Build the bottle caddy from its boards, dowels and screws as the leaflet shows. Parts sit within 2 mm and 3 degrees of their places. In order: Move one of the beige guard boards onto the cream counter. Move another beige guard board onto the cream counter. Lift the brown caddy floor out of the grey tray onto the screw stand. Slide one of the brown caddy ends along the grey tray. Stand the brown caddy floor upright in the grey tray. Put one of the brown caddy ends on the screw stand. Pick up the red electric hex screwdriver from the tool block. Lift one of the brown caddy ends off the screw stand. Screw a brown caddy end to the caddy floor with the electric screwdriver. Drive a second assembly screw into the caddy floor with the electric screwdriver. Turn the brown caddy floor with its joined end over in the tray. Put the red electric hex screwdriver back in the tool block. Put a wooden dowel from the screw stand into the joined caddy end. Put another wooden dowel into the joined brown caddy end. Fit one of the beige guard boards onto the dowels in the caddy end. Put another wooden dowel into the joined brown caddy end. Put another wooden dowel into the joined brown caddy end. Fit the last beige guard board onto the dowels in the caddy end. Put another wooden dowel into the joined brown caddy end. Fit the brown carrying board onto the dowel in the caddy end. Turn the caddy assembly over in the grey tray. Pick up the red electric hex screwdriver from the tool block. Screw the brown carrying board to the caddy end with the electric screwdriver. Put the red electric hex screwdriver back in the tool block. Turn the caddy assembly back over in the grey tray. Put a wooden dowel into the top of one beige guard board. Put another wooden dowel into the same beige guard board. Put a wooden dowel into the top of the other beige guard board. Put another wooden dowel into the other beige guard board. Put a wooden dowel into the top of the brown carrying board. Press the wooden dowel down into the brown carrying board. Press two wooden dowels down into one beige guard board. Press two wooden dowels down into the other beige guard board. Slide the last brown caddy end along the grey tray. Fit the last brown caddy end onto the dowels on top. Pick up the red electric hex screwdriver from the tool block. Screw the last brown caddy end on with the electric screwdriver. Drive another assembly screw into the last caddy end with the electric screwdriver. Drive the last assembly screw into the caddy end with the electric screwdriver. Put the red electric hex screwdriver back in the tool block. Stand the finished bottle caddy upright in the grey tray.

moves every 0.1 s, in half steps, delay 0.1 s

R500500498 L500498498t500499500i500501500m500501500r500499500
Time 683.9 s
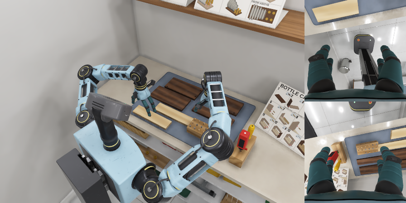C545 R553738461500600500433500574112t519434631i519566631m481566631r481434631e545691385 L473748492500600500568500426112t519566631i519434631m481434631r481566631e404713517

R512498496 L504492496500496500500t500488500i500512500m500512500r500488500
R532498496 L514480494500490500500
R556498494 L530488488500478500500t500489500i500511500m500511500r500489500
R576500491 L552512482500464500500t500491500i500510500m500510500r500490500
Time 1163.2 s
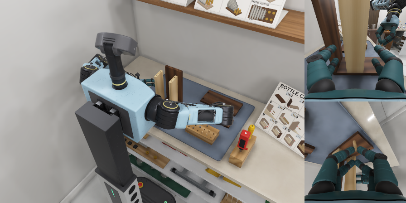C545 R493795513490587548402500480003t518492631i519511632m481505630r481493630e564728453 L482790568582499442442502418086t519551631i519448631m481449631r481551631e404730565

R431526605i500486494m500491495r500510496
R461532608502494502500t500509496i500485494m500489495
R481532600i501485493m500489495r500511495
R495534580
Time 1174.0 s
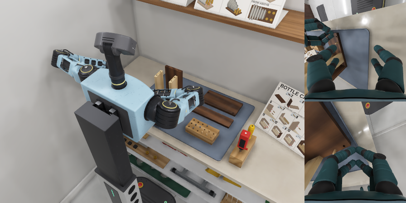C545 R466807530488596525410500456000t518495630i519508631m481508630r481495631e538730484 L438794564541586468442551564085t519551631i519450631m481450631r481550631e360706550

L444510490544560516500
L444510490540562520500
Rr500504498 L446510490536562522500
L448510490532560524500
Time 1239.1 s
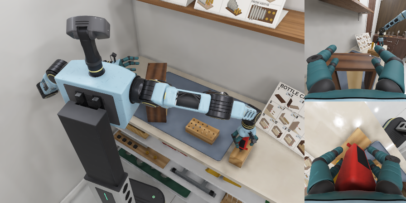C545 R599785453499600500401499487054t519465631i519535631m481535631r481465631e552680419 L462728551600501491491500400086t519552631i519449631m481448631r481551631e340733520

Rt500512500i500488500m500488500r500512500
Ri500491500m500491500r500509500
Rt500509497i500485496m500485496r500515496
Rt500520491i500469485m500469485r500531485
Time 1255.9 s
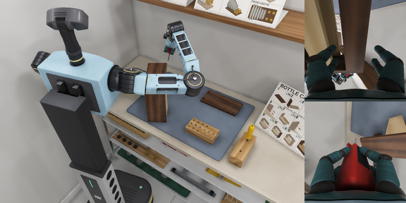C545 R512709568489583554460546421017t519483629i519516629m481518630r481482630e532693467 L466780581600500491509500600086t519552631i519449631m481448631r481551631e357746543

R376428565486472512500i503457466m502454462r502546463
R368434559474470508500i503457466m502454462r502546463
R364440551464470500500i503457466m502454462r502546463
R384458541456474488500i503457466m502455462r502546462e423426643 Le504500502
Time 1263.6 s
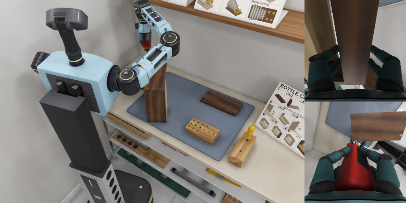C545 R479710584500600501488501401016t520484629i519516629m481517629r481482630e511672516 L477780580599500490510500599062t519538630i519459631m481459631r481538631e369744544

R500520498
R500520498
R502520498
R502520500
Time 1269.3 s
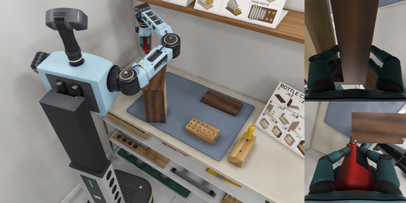C545 R479716584500600501492501400016t519483628i519516629m481518629r481482630e512675516 L477780580599500488512500599062t519538630i519459631m481459631r481538631e369744545

hold
R502524500
hold
hold
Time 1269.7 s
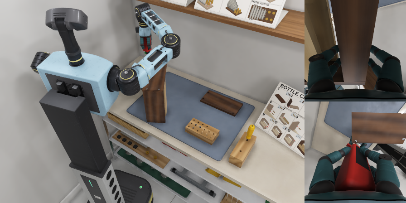C545 R479716584500600501491501400016t520483628i519516629m481518629r481482630e512675516 L477780580599500488512500599062t519538630i519459631m481459631r481538631e369744545

hold
hold
R504522498
hold
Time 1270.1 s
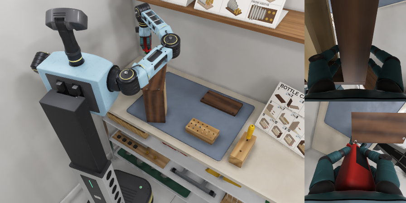C545 R479716584500600501491501400016t520483628i519516629m481518629r481482630e512675516 L477780580599500488512500599062t519538630i519459631m481459631r481538631e369744545

hold
R502524500
hold
hold
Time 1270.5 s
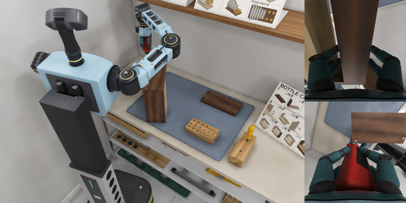C545 R479716584500600501490501400016t520483628i519516629m481518629r481482630e512675516 L477780580599500488512500599062t519538630i519459631m481459631r481538631e369744545

hold
R502516500500500498500
R502508500500492498500
R502502500500486498500 Lt500461487m500557473r500445472
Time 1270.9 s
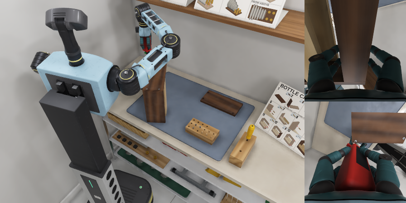C545 R479716584500600501491501400016t520483628i519516629m481518629r481482630e512675516 L477780580599500488512500599062t519538630i519459631m481459631r481538631e369744545

R502496498500484500500 Lt500470493i500547484m500546484r500455483
R502494496500488500500 Lt500490499i500517498m500517498r500483498
Rt498530482i500457467m500456466 Lt500501500i500499500m500499500r500501500
Lt500503500i500497500m500497500r500503500
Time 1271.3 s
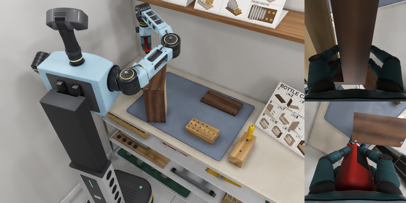C545 R479716584500600500501500400016t520484628i519516629m481517629r481482630e512675516 L477780580599500489511500599063t519538631i519459631m481459631r481538631e368744545

Lt500505500i500496500m500496500r500505500
Lt500513500i500489500m500489500r500513500
hold
Lt500507500i500495500m500495500r500507500
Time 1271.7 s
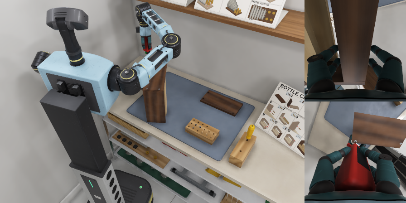C545 R479715584500600500502500400016t520483628i519516629m481517629r481482630e512675516 L477780580599500490510500599075t519545631i519453631m481453631r481544631e368744544

Lt500501500
hold
R498496498 Li500501500m500501500
R498488498
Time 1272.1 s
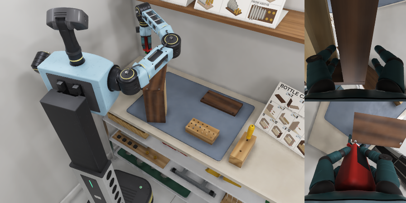C545 R479715584500600500502500400016t520483628i519516629m481517629r481482630e512675516 L477780580600500490510500600087t519552631i519448631m481448631r481551631e368744544

R498478498
R498470498
R496466498
R496474498
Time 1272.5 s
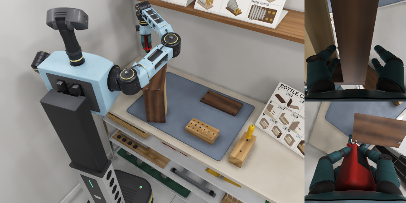C545 R479713584500600501502501400016t520483628i519516629m481517629r481482630e512674516 L477780580600500490510500600087t519552631i519448631m481448631r481551631e368744544

L496498498
R498494496 L486498498
L474498500
L460498502
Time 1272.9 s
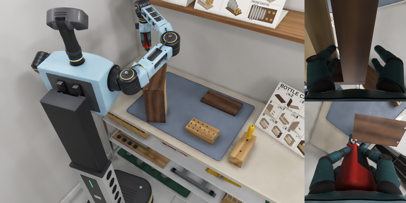C545 R479710584500600501502501400016t520483628i519516629m481517629r481482630e511672516 L477780580600500490510500600087t519552631i519448631m481449631r481551631e367745544

L448498502
L442498502
L444498502
L462498502
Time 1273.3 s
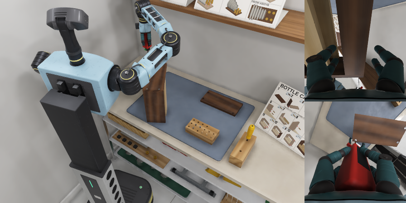C545 R479710584500600501502501400016t520483628i519516629m481517629r481482630e511672516 L469780581600500490510500600087t519552631i519448631m481449631r481551631e360746544

hold
hold
L498500498
hold
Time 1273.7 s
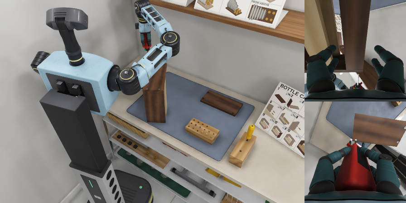C545 R479710584500600501502501400016t520483628i519516629m481517629r481482630e511672516 L464780581600500490510500600087t519552631i519448631m481449631r481551631e356746543

hold
R514496478500504498500 L490504478
R532496458500510498500 L482512458
R552496436500516500500 L472520434
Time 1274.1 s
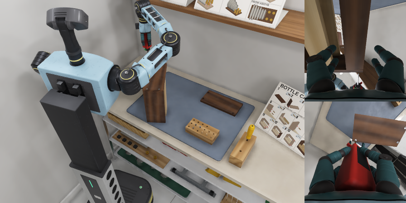C545 R480710583501600501501501400016t520483628i519516629m481517629r481482630e512672516 L464780581600500490510500600087t519552631i519448631m481449631r481551631e355747543

R565496418500520500500 L467526418
R579496403500524502500 L461532404
R589496393500526500500 L457536392
R595496387500528500500 L451540384
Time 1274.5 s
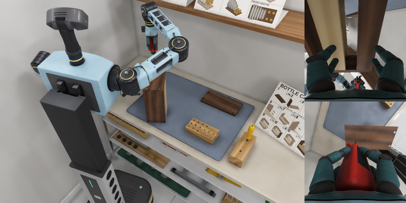C545 R490710571501600501491501400016t520483628i519516629m481517629r481482630e522674504 L459784569600500491509500600087t519552631i519448631m481449631r481551631e348750535

R597498385498530500500 L449540380
R597498383498530500500 L449540382
R599496383498530500500 L453540388
R599496383498530500500 L457536400
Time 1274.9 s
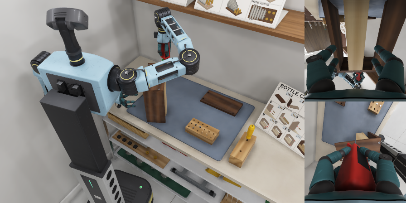C545 R505710555501600502476502403016t520483628i519516629m481517629r481482630e531677482 L452791551600501491509500600087t519552631i519448631m481449631r481551631e339751522

R599496381498530500500 L461530410
R597496383498530500500 L467524426
R597496383498532500500 L472520438
R597496383498532500500 L478516452
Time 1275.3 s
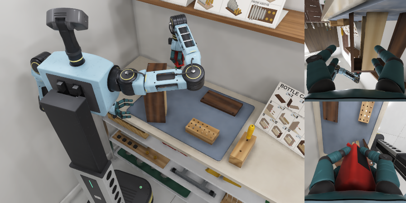C545 R525710533500600502457502410016t520483628i519516629m481517629r481482630e532680460 L445797533600500491509500600087t519552631i519448631m481449631r481551631e335751512

R597496383498530498500t499530483i500457466 L484512464
R597496381498530498500 L490508478
R597496381498530498500e471516424
R599496381500530500500e470516434
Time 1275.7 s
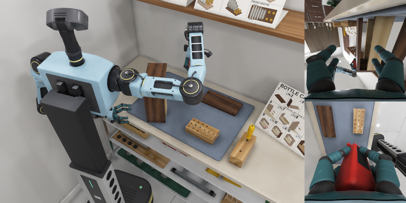C545 R542710513500600501442501419016t520484628i519516629m481517629r481482630e528683443 L442800526600500490510500600087t519552631i519448631m481449631r481551631e334750507

R599496383500530500500e472514444
R597496383498530500500e474504454
R597496381498532498500e474484458 Le502496500
R597496381498532498500e476468466
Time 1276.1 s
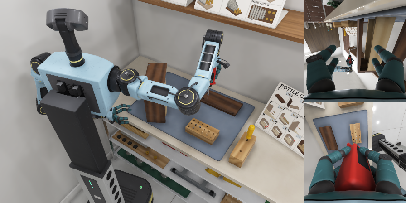C545 R560710494500600502428501430016t520484628i519516629m481517629r481482630e523685433 L442800526600500490510500600087t519552631i519448631m481449631r481551631e333751507

R597498381498532498500e480456474
R595508385498532498500e484456484
R589528393500534496500e492468492
R567566420500536496500
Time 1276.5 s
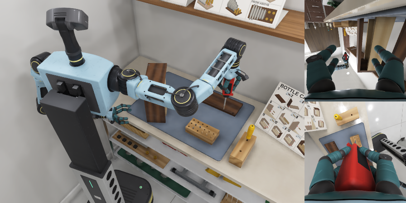C545 R577710474499600501417500445016t520484628i519516629m481517629r481482630e520679428 L442800526600500490510500600087t519552631i519448631m481449631r481551631e334750507

R544604448500536496500
R520630474498536498500
R506636488498534498500
R498628496500530498500
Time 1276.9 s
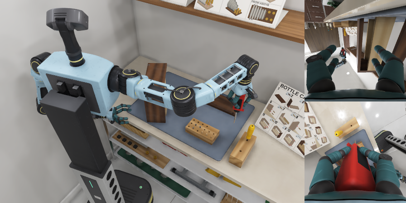C545 R587726463500600501407501463016t520484628i519516629m481517629r481482630e519678427 L442800526600500490510500600087t519552631i519448631m481449631r481551631e334750507

R496616498500526498500e502512502
R496596498500522498500e506516506
R496580498500518498500
R498560500500514498500
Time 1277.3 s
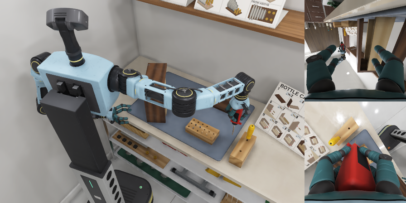C545 R587747463500600501402501479016t520484628i519516629m481517629r481482630e519680427 L442800526600500490510500600087t519552631i519448631m481449631r481551631e334750507

R496542500500510498500
R496522500
hold
hold
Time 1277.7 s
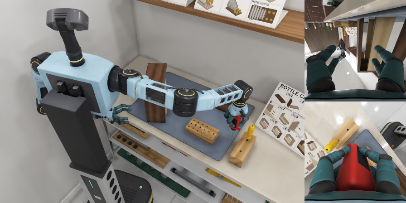C545 R587757463501600501401501486016t520484628i519516629m481517629r481482630e520681428 L442800526600500490510500600087t519552631i519448631m481449631r481551631e334750507

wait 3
R496496500
R496496502 L498500502
hold
hold
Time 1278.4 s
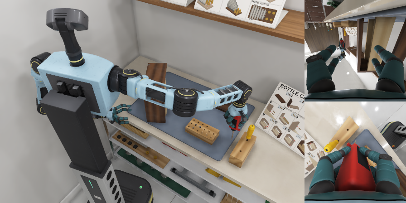C545 R587757463501600501401501486016t520484628i519516629m481517629r481482630e520681428 L442800526600500490510500600087t519552631i519448631m481449631r481551631e334750507

hold
B500499500
B498492500
Ri500457465m500456467 B494479500
B490468501
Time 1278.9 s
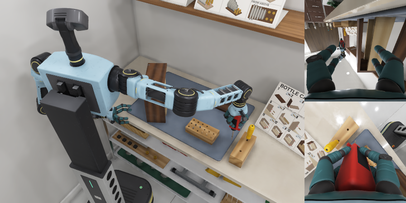C545 R587757463502600501401502486016t520484628i519516629m481517629r481482630e521681428 L443800526600500490510500600087t519552631i519448631m481449631r481551631e335751507

B489465501
B491470500
R498496498 B495482500
hold
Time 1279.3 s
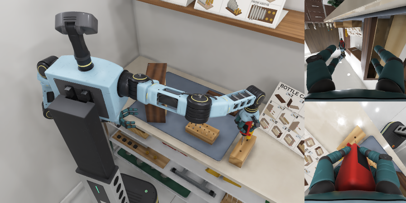C545 R600758453501600501401501486016t520484628i519516629m481517629r481482630e532681419 L455800515600501490510500600087t519552631i519448631m481449631r481551631e346751498

hold
hold
hold
hold
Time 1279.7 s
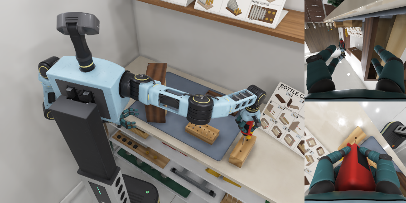C545 R598756454502600500401502485016t520484628i519516629m481517629r481482630e533680418 L454800517600500490510500600087t519552631i519448631m481449631r481551631e346750497

hold
hold
hold
hold
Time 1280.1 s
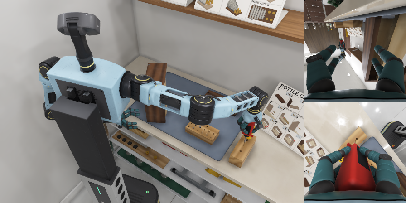C545 R601757453501600501401501486016t520484628i519516629m481517629r481482630e534681418 L456800515600500490510500600087t519552631i519448631m481449631r481551631e347751497

hold
hold
hold
R498516496
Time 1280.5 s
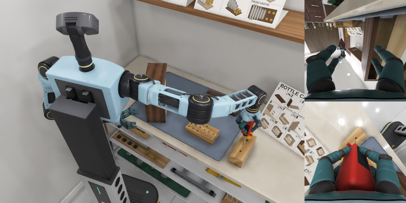C545 R599757453502600501401502485016t520484628i519516629m481517629r481482630e533681418 L455800516600500490510500600087t519552631i519448631m481449631r481551631e347751497

R496532496
R494542496
R494540496500502500500
R496534498
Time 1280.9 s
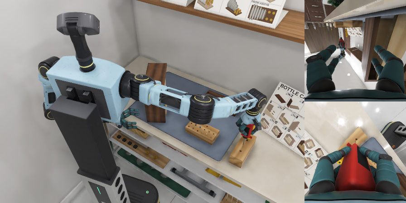C545 R600762453501600501401501485016t520484628i519516629m481517629r481482630e534681419 L455800516600500490510500600087t519552631i519448631m481449631r481551631e347751497

R496526498
R496514498500500500500
hold
hold
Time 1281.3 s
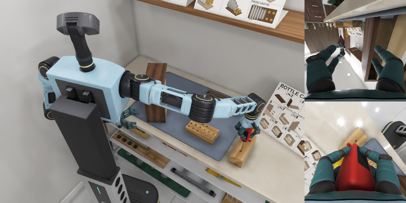C545 R599767452501600501401501486016t520484628i519516629m481517629r481482630e535682421 L455800516600500490510500600087t519552631i519448631m481449631r481551631e347751497

hold
hold
R496504502
R492514504502500502500
R492524504
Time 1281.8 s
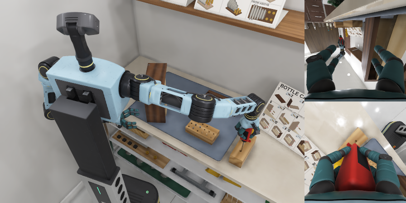C545 R599768452501600501401501486016t520484628i519516629m481517629r481482630e535682421 L455800516600500490510500600087t519552631i519448631m481449631r481551631e347751497

R494530502
R498532500
R496534500
R496534500
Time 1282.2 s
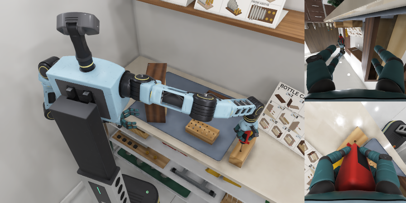C545 R599773453500600502401500486016t520484628i519516629m481517629r481482630e537683423 L455800516600500490510500600087t519552631i519448631m481449631r481551631e347751497

R496534500
R496534500
R498532500
R496530500
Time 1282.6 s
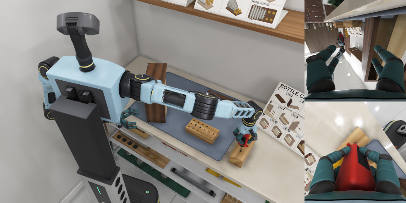C545 R599780453500600502401500486016t520484628i519516629m481517629r481482630e538685426 L455800516600500490510500600087t519552631i519448631m481449631r481551631e347751497

R496526498t499523489i500464476m500464478r500538477
R496516500t499508497i500486494m500486495r500514495
Rt500499500i500501500m500501500r500499500
Rt500497500i500503500m500503500r500497500
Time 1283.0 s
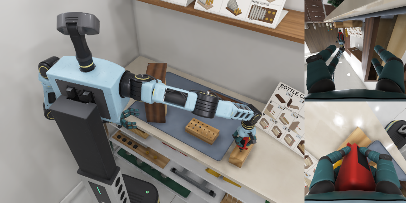C545 R599785453500600502401500486017t520483628i519517629m481518630r481481630e540687429 L455800516600500490510500600087t519552631i519448631m481449631r481551631e347751497

Rt500496500i500504500m500504500r500496500
Rt499484501i500516501m500515500r500486500
Rt499481502i500519501m500518500r500483500
Rt499487502i500515501m500514501r500487500
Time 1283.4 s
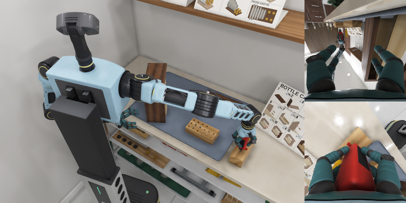C545 R599785453500600502401500486025t520479629i519521629m481521630r481477630e540687429 L455800516600500490510500600087t519552631i519448631m481449631r481551631e347751497

Rt499496501i500506501m500506501r500495500
Rm500500501
Ri500499500
Ri500499500
hold
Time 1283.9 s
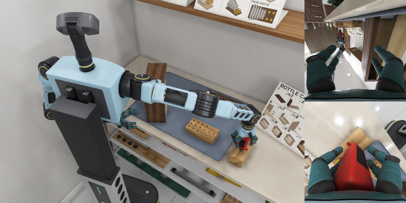C545 R599785453500600502401500486055t519465631i519535631m481535631r481464631e540687429 L455800516600500490510500600087t519552631i519448631m481449631r481551631e347751497

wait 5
R498496500
R498486500
R498472500
R496454498
R496438498
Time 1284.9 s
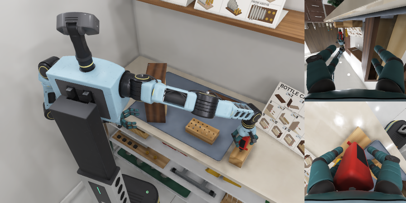C545 R599783453500600502401500486055t519465631i519535631m481535631r481464631e539686428 L455800516600500490510500600087t519552631i519448631m481449631r481551631e347751497

R496422498e480486462
R498412500
R498412500
R498422500
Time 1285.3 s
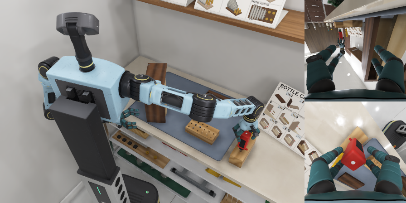C545 R599770453500600502401501486054t519465631i519535631m481535631r481464631e536683422 L455800516600500490510500600087t519552631i519448631m481449631r481551631e347751497

R496448500
hold
hold
hold
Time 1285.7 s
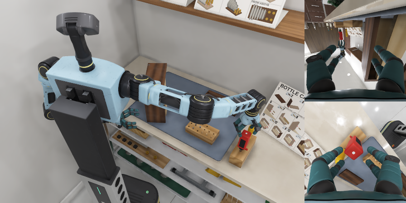C545 R599762453500600502401500486054t519465631i519535631m481535631r481464631e534681419 L455800516600500490510500600087t519552631i519448631m481449631r481551631e347751497

R498498500
hold
R488494510500496504500t500488500i500512500m500512500r500488501 L498494502506500500500
R474488528504490512500t500484500i500516500m500516500r500485501 L498484508518500498500
R454480548508480522500r500486500 L500472514534500496500
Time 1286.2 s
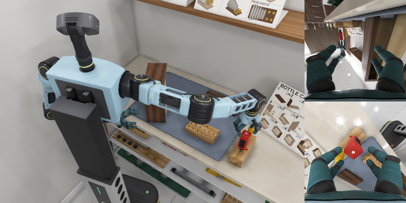C545 R598761454499600502401499485065t519459631i519540631m481539632r481460631e534681419 L455799516600500490510498600087t519552631i519448631m481449631r481551631e347751497

R440474566512474530500 L500462520546500494500
R427470583514466538500t500498500 L502454522556500494500
R415464595514462544500 L502448526564500492500
R407462605518458548500 L502442528572500491500
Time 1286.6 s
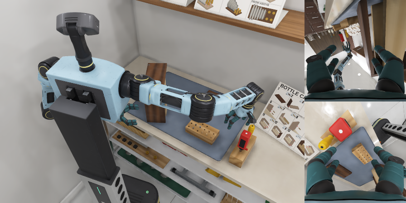C545 R587757465480598507406483469086t519449631i519551631m481550631r481449631e536682421 L455793519600500490509471595087t519552631i519448631m481449631r481551631e344750497

R401460609520458552500 L504440530574500491500
R399460611524458552500 L504438530576500491500
R399460611528460552500 L504438530576500491500
R399460611534462552500 L502438532576500489500
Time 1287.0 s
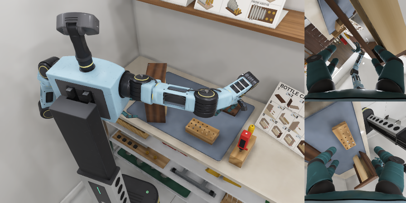C545 R570750484451587509425464445086t519449631i519551631m481551631r481449631e540684429 L456783524599501490508432573087t519552631i519448631m481449631r481551631e341749498

R397460611538464552500 L502438530576500489500
R397460611540466552500 L502438530576502489500
R397460611540468550500 L502436530576500491500
R397460611542472550500e515522572 L502436528576500491500
